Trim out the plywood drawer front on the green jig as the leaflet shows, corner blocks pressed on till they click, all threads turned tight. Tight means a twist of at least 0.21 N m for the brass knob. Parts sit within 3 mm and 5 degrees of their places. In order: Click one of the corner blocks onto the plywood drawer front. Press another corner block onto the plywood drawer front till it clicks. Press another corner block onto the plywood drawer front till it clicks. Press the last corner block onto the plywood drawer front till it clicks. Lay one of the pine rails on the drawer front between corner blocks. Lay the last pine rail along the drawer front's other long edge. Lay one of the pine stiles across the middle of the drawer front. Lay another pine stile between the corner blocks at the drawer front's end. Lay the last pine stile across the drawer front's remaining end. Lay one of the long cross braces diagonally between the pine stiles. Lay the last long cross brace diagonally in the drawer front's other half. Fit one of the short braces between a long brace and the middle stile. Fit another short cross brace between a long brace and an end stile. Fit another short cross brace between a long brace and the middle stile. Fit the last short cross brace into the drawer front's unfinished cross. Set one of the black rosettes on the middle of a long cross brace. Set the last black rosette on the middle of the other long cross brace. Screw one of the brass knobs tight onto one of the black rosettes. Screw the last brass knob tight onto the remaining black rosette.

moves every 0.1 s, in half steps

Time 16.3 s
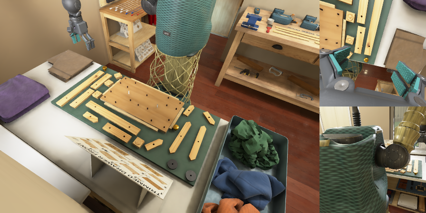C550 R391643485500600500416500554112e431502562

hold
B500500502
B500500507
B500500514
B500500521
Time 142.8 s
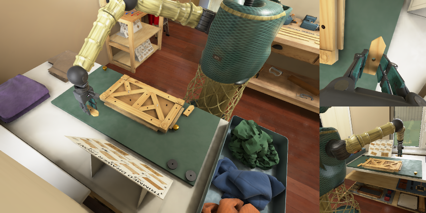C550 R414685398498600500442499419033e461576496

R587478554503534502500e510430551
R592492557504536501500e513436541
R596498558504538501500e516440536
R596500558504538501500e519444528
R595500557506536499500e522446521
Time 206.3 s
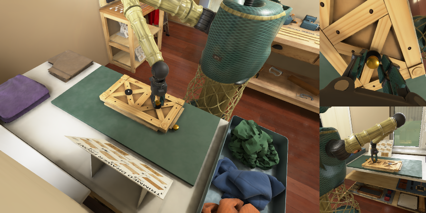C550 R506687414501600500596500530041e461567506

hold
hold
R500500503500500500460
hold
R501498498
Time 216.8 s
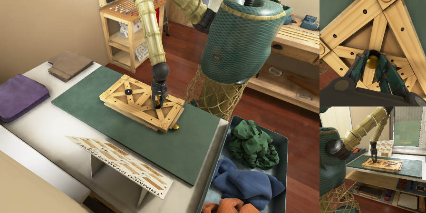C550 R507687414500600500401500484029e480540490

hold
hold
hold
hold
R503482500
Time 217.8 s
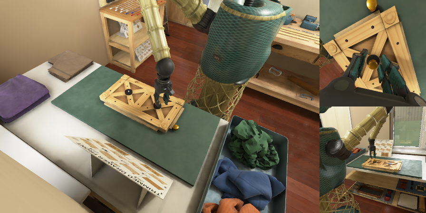C550 R512677407499600500406500467039e482538491

R538496449500466500500
R537498450500464500500
R536500449498464499500
R537500450498466499500e502526460
R538500449500466500500e504526456
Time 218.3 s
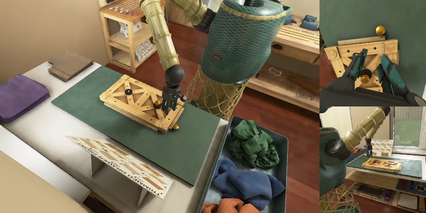C550 R522677393500600500422500438039e484543479

R536500449500466500500e508524457
R537506450500466500500e509526455
R537512450498466499500
R534526455498468499500
R528538461500474500500
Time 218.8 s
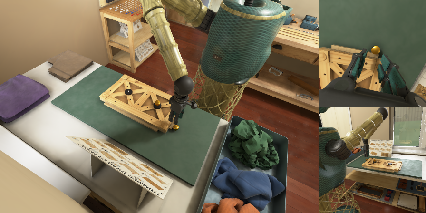C550 R531681380500600501445500417039e486551466

R520542472500482500500
R509538487
R504524498497498500500e497516490
Re496508499
R500500500
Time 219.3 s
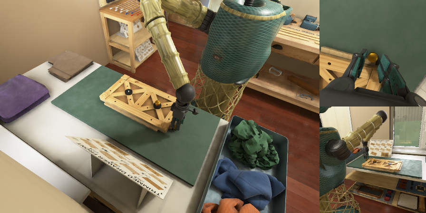C550 R533688377499600500450500413039e488557460

hold
R500500500
R499514502
R499532502
R500538500
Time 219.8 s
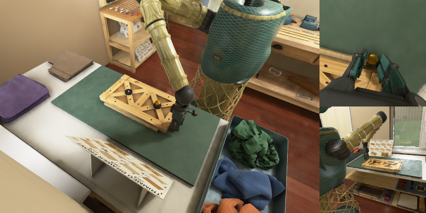C550 R533692377500600500450500413039e488558459

R500532500
R500522500
R500512500
hold
R502502501
hold
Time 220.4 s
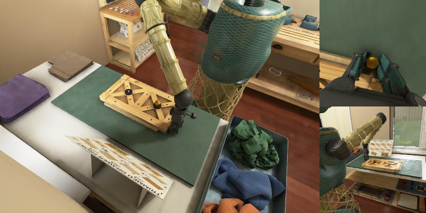C550 R533696377499600500450500413039e488561456

hold
R500500500500500500461
hold
hold
hold
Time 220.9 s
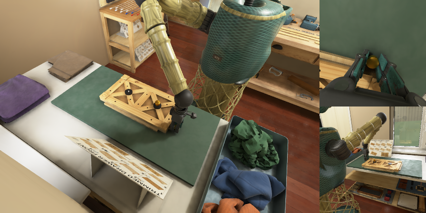C550 R533696377499600500450500413029e488561456

hold
R500482500e495494511
R500456500e495482521
R495430504500496500500e493466534
R488416511500492500500e488458548
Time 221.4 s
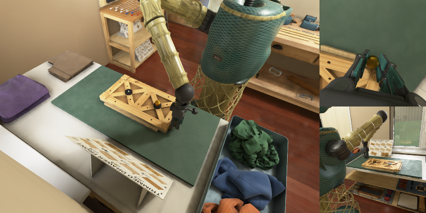C550 R532686378499600500452499412029e487557461

R471420524500482500500e475464563
R458436539501470498500e465476573
R446462545501464498500e458494573
R445484547502464501500e458508566
R446498545502464501500
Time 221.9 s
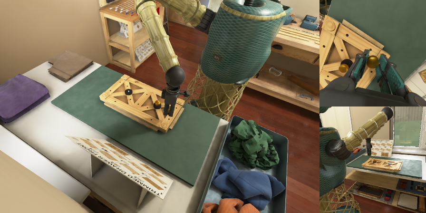C550 R520674389500600499479499402029e478552479

R446500545500462500500
R447500548500462500500
R447498548502464501500e467516565
R445498547502464501500e466522566
R445500547500464500500
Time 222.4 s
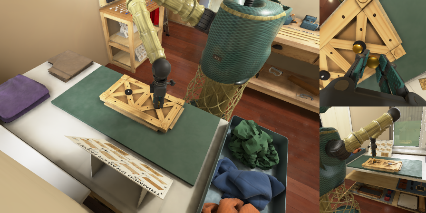C550 R505674402500600500514500401029e468556497

R445500547500464500500
R447500548499462502500
R446498545500462503500e477518567
R445498547502464501500
R445500547500464500500
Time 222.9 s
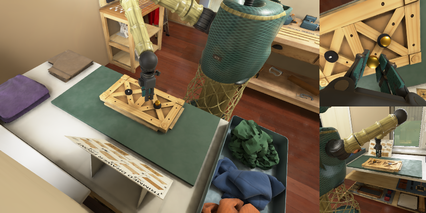C550 R491674414500600499545500410029e462561516

R445498547500464500500
R447498548502464501500e487522567
R448500546502464501500e488524565
R446500545500464500500e491522565
R446498545500464500500e494520564
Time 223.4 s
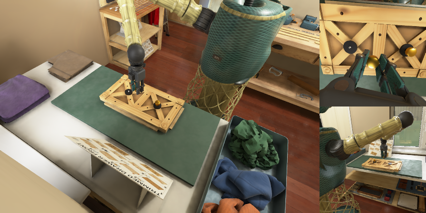C550 R476674427500600499573499431029e458567535

R448500546502462501500e495522563
R446504545500464503500
R448516542500466500500
R455528539500470500500
R472534526502478501500
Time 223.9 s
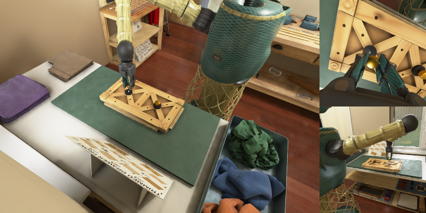C550 R461679440501600499592499460029e457573550

R485536514500488503500e494522508
R495526504
hold
R500498500500500500500
R503498500
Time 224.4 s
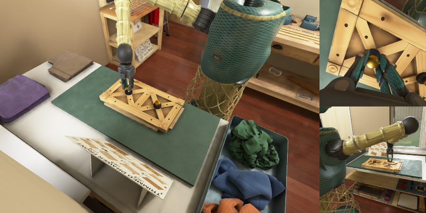C550 R460683441500600499593500464029e456576551

hold
R501504498500492500500
R502508501500482500500
R502510501500478500500
R502512501500476500500
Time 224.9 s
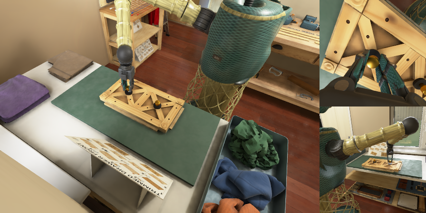C550 R460685441500600499597500476029e456577551

R501510498500476500500
R501508498500480500500
R500504500500518500500e498504499
R500504500500568500500
R500504500500594500500e502492494
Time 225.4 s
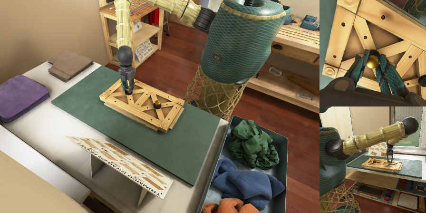C550 R460686441500600499590500456029e456577550

R500504500500600500500e501496498
R501504498501604498500e507472480
R501504498501604498500e522416455
R500504500500606500500e534394438
R500504500502606501500
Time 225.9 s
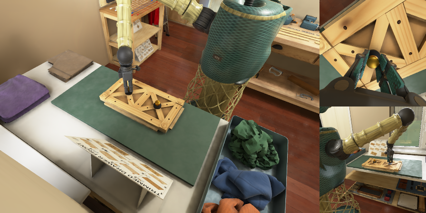C550 R460686441500600499514499401029e460563542

R500504500503606500500
R499504502501608498500
R502504501503606500500e514468470
R502504501503608500500
R502504501501606498500e517468468
